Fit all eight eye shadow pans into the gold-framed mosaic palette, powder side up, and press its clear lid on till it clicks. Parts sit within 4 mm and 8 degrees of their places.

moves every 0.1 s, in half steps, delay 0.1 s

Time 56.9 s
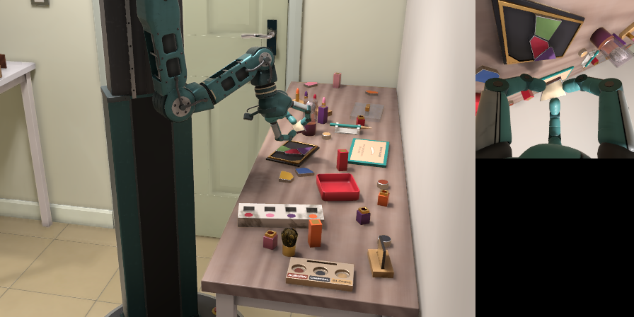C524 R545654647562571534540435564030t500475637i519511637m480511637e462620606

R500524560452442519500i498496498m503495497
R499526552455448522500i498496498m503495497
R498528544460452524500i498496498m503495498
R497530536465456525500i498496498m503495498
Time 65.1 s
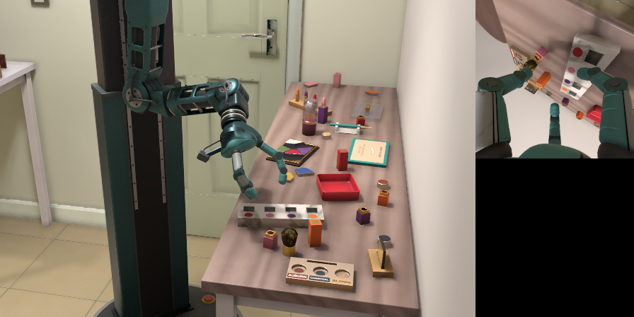C524 R515653552543580458541524588084t500450653i543525653m457525652e439620622

B447497568
R499498503 B443496573
B440496577
B438495579
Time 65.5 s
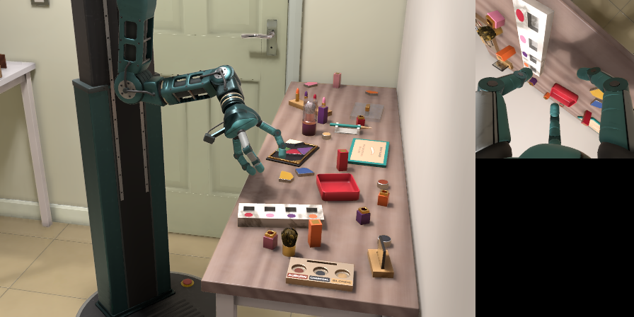C524 R517653588551580467523524594084t500450653i543525653m457525652e428620640

B436495580
R497500499 B436495581
B436495580
B438495579
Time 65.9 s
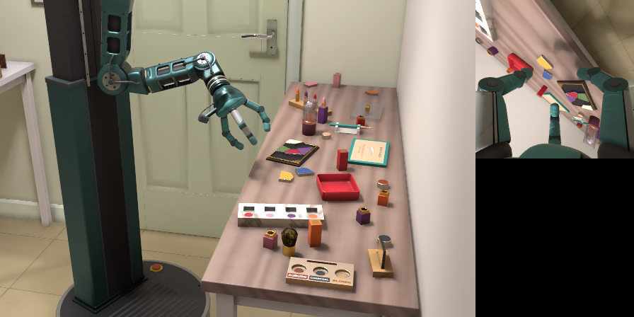C524 R510653630557580480499524597084t500450653i543525653m457525652e411620659

B440495575
B444496571
B447496566
B451496561
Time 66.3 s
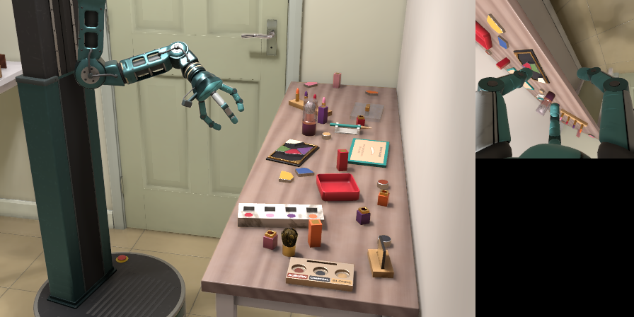C524 R493653667560580494477525594084t500450653i543525653m457525652e390620672

B457497554
B463498545
B469498537
R503502497 B476498530
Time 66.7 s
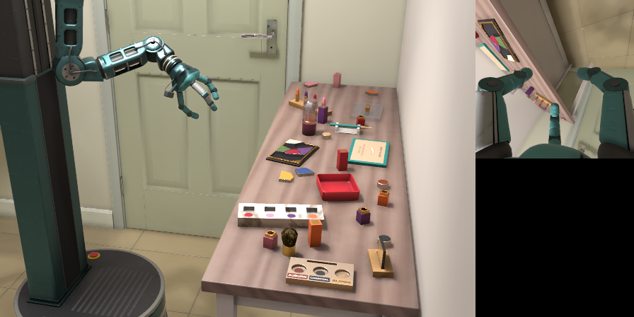C524 R475653691560580504461525589084t500450653i543525653m457525652e374620679

B483499521
B491499511
R506502498 B498499505
R506502498 B506499507
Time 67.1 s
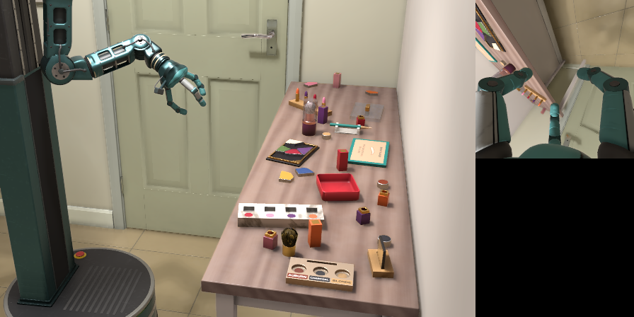C524 R467653700560580508455525586084t500450653i543525653m457525652e366620681

R504502499 B513499514
B521499523
B529500532
B536501540
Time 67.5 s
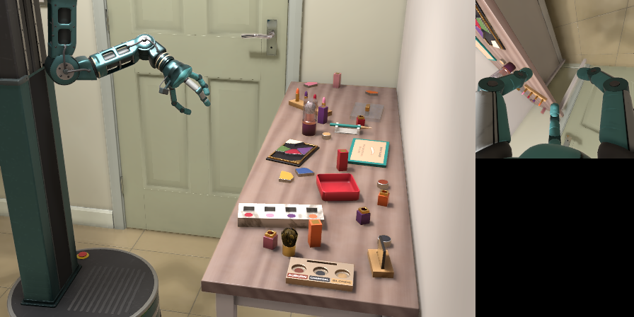C524 R472653701560580510454524585084t500450653i543525653m457525652e371620680

R505502502 B543501545
B549502548
B555503554
B559504558
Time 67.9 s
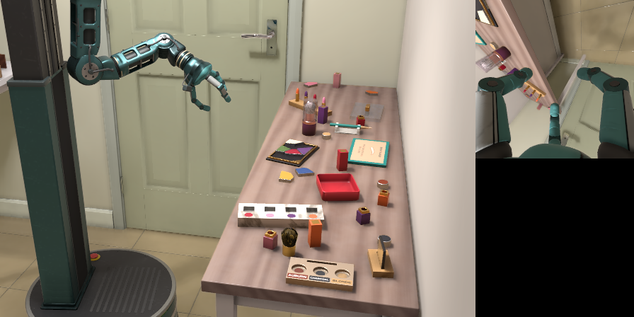C524 R488653711558580516445524580084t500450653i543525653m457525652e390620680

R501500502 B563504560
B567505561
B570505563
B571506563
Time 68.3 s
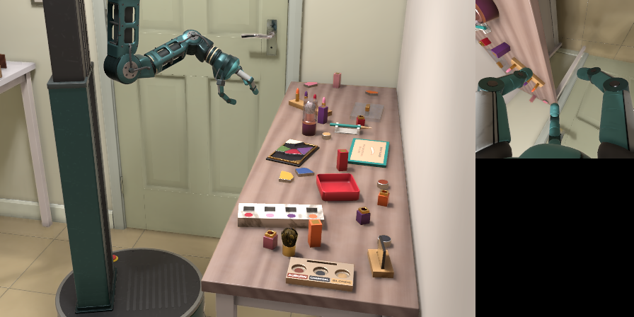C524 R509653731555580526432524569084t500450653i543525653m457525652e418620683

B572506562
B572506560
B571505558
B570505556
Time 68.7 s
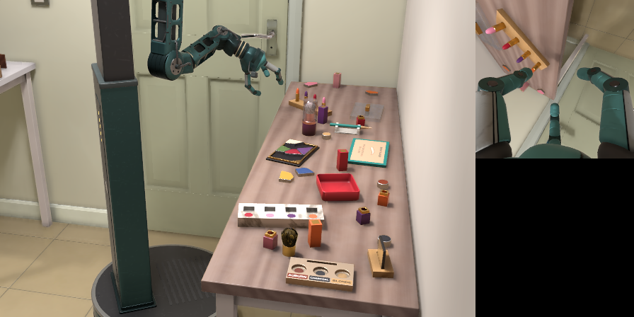C524 R530653757549580535420524555084t500450653i543525653m457525652e449620693

B567505554
B564505552
B559504547
B554503542
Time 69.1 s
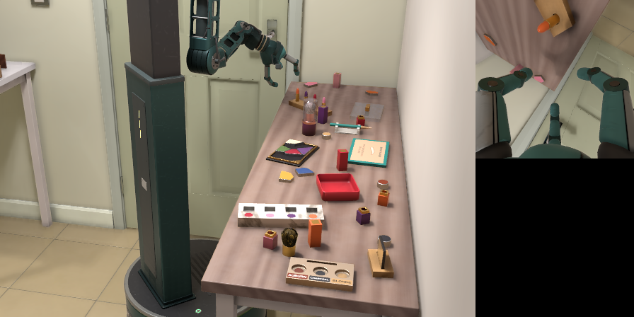C524 R545653784542580543412524541084t500450653i543525653m457525652e476620707

B548503538
B542503534
B536502527
B528502519
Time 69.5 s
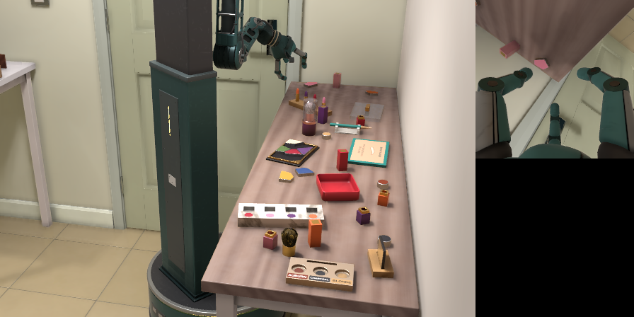C524 R553653805536580548407524529084t500450653i543525653m457525652e495620720

R499500498 B521502514
R499498496 B513501508
B506501501
hold
